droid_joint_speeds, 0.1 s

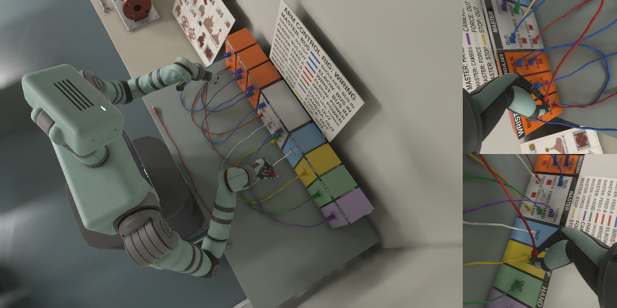R joints 12 26 -30 124 13 -87 7, 455 -191 973, 53 -55 -64, 72 69 0, 2, tips 13 29 104, 13 50 105, 6 38 53. L joints 13 26 -10 121 44 -104 -2, 451 286 972, 28 57 -77, -73 65 21, 3, tips 12 -28 104, 13 -48 105, 6 -38 54. Torso joints 346. Base. Camera 182 -370 2058, 16 28 -95, 88 -48 1

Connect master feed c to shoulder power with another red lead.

[0.18, 0.13, -0.28, -0.14, 0.19, 0.47, -0.31, 1.00, 0.000, 0.000, 0.000, 0.000, 0.000, 0.000, 0.000, 0.000, 0.000, 0.02, 0.14, -0.03, -0.06, 0.47, 0.25, -0.50, 1.00, 0.000, 0.000, 0.000, 0.000, 0.000, 0.000, 0.000, 0.000, 0.000, 0.000, 0.000, 0.000, 0.00]
